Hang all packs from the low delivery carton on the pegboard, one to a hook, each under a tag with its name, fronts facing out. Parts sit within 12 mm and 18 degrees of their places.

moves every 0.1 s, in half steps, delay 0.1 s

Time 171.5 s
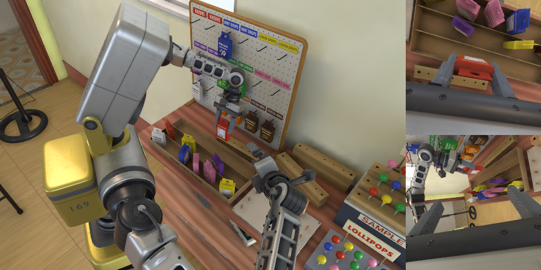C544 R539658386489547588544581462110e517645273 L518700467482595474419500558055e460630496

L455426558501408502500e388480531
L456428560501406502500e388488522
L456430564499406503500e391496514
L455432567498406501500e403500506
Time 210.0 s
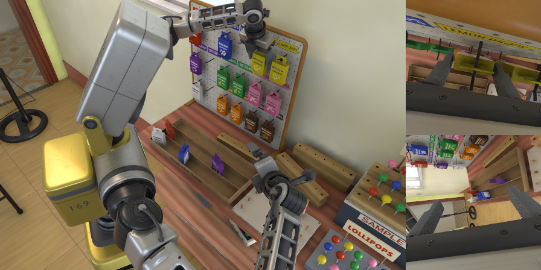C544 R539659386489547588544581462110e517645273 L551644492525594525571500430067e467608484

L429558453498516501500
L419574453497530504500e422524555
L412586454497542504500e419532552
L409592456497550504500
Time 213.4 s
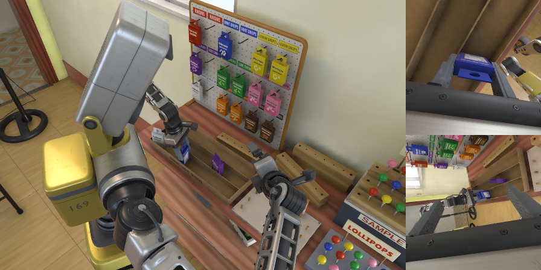C544 R539658386489547588544581462110e517645273 L480733461524597490458500409055e418643505

L500500500500500500496
L500500500
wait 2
L500474500
L503444501
L510406506500494500500
L521380514500484500500
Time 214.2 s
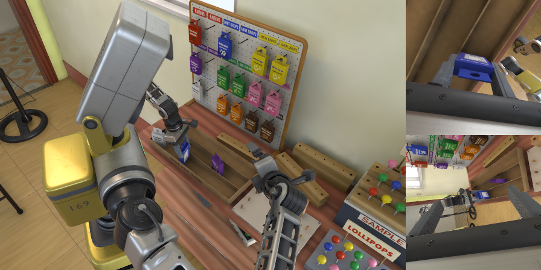C544 R539658386489547588544581462110e517645273 L481725461523597490459500409055e413641504

L534370528499470498500
L547374537499456498500
L558380545499448498500
L565382550499446498500
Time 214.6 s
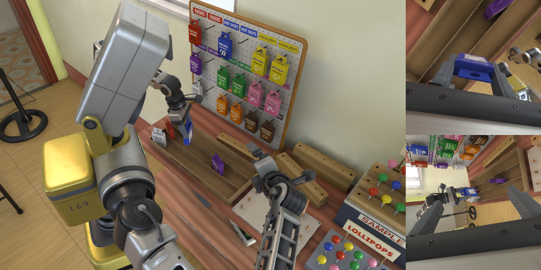C544 R539658386489547588544581462110e517645273 L487701466526596494478500402055e410638504

L570386555499446498500
L571388556501446497500e561454501
L573392557501446497500e565448496
L574394559503446496500e570450492
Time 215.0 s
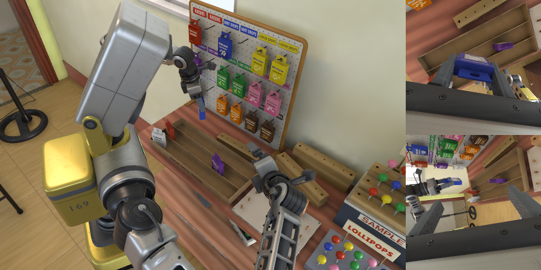C544 R539658386489547588544581462110e517645273 L502677477527596505518500402055e421630504

L576398563503446496500e573448486
L577402564503446496500
L576406567502450499500
L576412567502458499500
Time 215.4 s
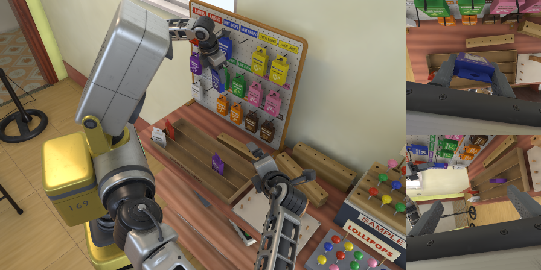C544 R539658386489547588544581462110e517644273 L520652492524596517559500419055e441616500

L563432555502474499500
L544458543504488498500
L521480525
L507496510
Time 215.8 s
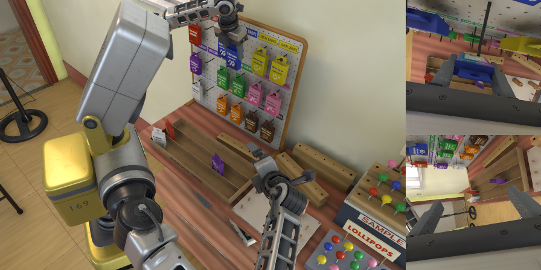C544 R539659386489547588544581462110e517644273 L531639503521595522572500430055e452611494

hold
L500502500
L501502502
L509504509
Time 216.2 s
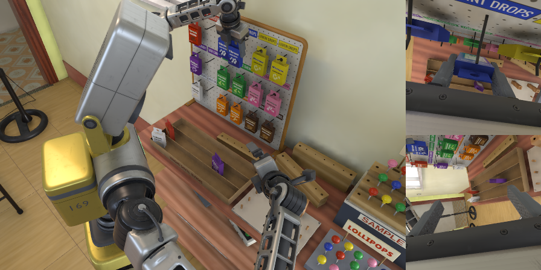C544 R539659386489547588544581462110e517644273 L532639503521595522571500430055e452611494

L518508518
L522512522
L523512524e520500490
L521512525e519498488
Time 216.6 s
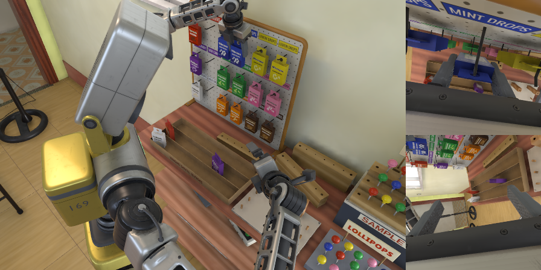C544 R539659386489547588544581462110e517644273 L536641507521595522571500430055e456612493

L521510521
L513506512
L504502504
hold
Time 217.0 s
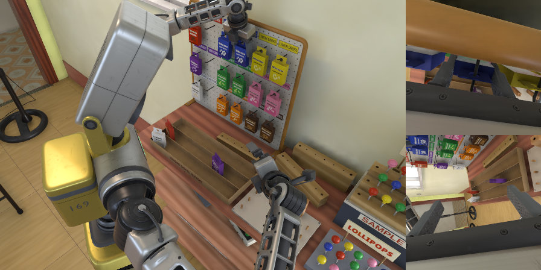C544 R539659386489547588544581462110e517645273 L539643510521595522571500430055e459612491

hold
L500500500500500500512
hold
hold
